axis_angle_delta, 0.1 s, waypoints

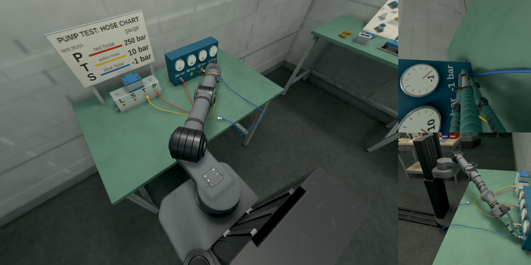R 746 -581 852, 68 -62 -39, -72 -45 -53, 15. Base. Camera -3 125 1518, 44 -34 -83, -61 -79 0

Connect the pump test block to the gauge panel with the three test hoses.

position: 0.0 0.0 0.0; rotation: -0.26 0.14 -0.95 0.7; gripper: 2.7
base: 0.0 0.0 0.0
